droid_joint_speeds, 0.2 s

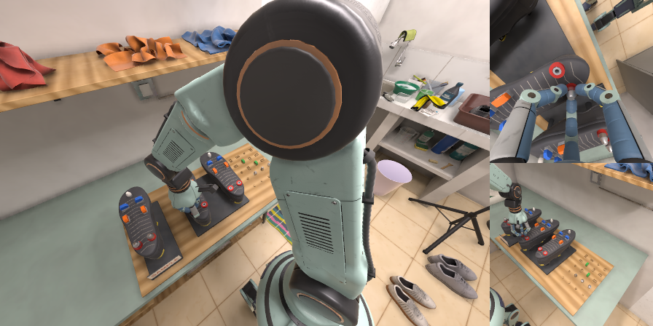R joints -23 10 121 -4 42 -94, 354 152 176, 0 0 -100, -49 87 0, 16, tips 0 -16 147, 14 8 147, -14 8 147. Torso joints 285. Base. Camera 35 163 714, 53 -40 -75, -60 -80 0

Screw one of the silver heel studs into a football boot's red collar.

[0.00, 0.00, 0.00, -0.01, 0.00, 1.98, 0.99, 0.000, 0.001, -0.003, -0.001, 0.000, -0.008, 0.006, -0.005, -0.008, 0.000, 0.000, 0.000, 0.00]
